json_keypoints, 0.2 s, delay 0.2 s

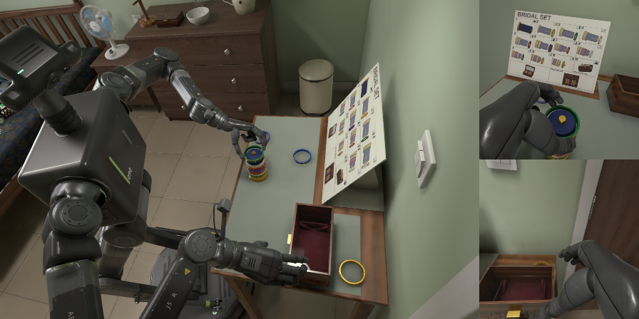R 433 -270 202, 45 35 -82, 77 -62 15, 94, tips 15 -8 124, 21 101 126, 4 102 126, -12 102 122, -28 101 104. L 397 132 134, 20 -64 -74, -97 -21 -8, 64, tips 16 -7 124, 24 -84 125, 6 -87 126, -10 -41 64, -21 -40 58. Camera 430 -557 915, -8 64 -76, 98 -9 -18
{"right": {"points": [379.1, -312.2, 300.2, 389.3, -234.5, 192.9, 477.0, -305.7, 210.5], "thumb": [14.6, -8.0, 124.3], "index": [21.2, 101.1, 125.8], "middle": [3.8, 101.7, 125.7], "ring": [-12.4, 101.6, 122.0], "little": [-27.8, 101.2, 104.1]}, "left": {"points": [372.8, 209.4, 222.3, 356.3, 123.1, 130.5, 437.9, 141.0, 137.3], "thumb": [16.0, -7.1, 124.5], "index": [24.1, -84.4, 125.4], "middle": [5.9, -87.5, 125.8], "ring": [-9.8, -40.8, 64.1], "little": [-20.9, -39.6, 57.9]}}

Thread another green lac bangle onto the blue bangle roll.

{"right": {"points": [379.1, -312.2, 300.3, 389.3, -234.5, 193.0, 476.8, -305.6, 210.5], "index": [21.1, 101.0, 125.8], "middle": [3.9, 101.9, 125.7], "ring": [-12.3, 101.8, 122.0], "little": [-28.3, 100.5, 104.7]}, "left": {"points": [372.6, 209.0, 201.5, 363.8, 124.3, 110.3, 430.2, 138.9, 115.9], "thumb": [15.8, -10.6, 124.5], "index": [24.1, -84.6, 125.4], "middle": [5.9, -84.2, 125.7], "ring": [-9.8, -40.8, 63.5], "little": [-20.6, -39.6, 58.0]}}
